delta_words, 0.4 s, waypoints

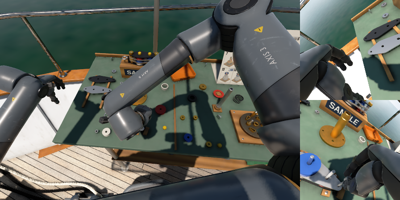R -41 527 265, 0 100 0, 35 0 94, 6, tips 17 35 123, 24 57 124, 6 58 124, -13 42 57. L -424 489 392, -2 100 -1, 17 -1 -98, 68, tips 17 -4 124, 27 -89 125, 6 -89 125, -13 -40 67. Base. Head -10 54. Camera 609, 0 81 59, 100 0 0

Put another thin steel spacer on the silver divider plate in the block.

R down 10 close 6t501516494i499493498m500492496r500500500 L right 0 open 1t500500500i500500500m500499500r500500500 B500500500
